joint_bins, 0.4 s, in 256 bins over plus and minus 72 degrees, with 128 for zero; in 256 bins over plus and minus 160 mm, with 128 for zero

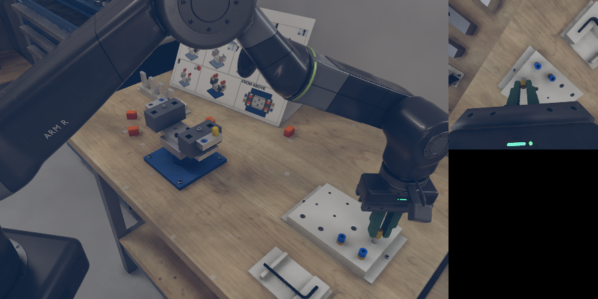R joints 65 67 48 0 64 108, 291 -647 860, 0 0 -100, -12 99 0, 13. Torso joints 494. Base. Camera -166 -437 1386, 77 13 -63, 16 -99 -1

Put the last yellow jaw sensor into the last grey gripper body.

128 123 127 128 133 128 0 128 128 128 128
